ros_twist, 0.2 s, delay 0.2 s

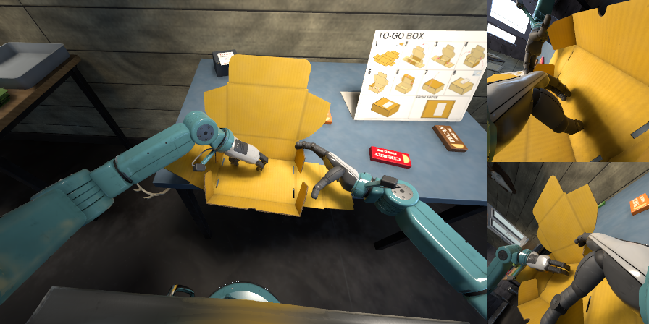R 450 -128 898, -13 98 -12, 99 13 -4, 96, tips 15 -36 107, 21 130 108, 6 131 108. L 506 16 818, 28 -6 -96, 8 100 -3, 57, tips 14 -9 124, 21 -81 125, 4 -82 125. Base. Head 4 54. Camera 149 5 1325, 59 4 -81, 7 -100 0

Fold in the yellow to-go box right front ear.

right_twist: {linear: {x: -0.048, y: 0.004, z: -0.069}, angular: {x: 0.11, y: -0.69, z: -0.02}}
right_gripper: {position: 0.096}
right_thumb: {thumb_x: 0.000, thumb_y: 0.000, thumb_z: 0.000}
right_index: {index_x: 0.000, index_y: 0.000, index_z: 0.000}
right_middle: {middle_x: 0.000, middle_y: 0.000, middle_z: 0.000}
left_twist: {linear: {x: 0.000, y: 0.000, z: 0.000}, angular: {x: 0.00, y: 0.00, z: 0.00}}
left_gripper: {position: 0.054}
left_thumb: {thumb_x: 0.000, thumb_y: 0.000, thumb_z: 0.000}
left_index: {index_x: 0.000, index_y: 0.000, index_z: 0.000}
left_middle: {middle_x: 0.000, middle_y: 0.000, middle_z: 0.000}
cmd_vel: {linear: {x: 0.000, y: 0.000}, angular: {z: 0.00}}
head: {pan: 0.00, tilt: 0.00}
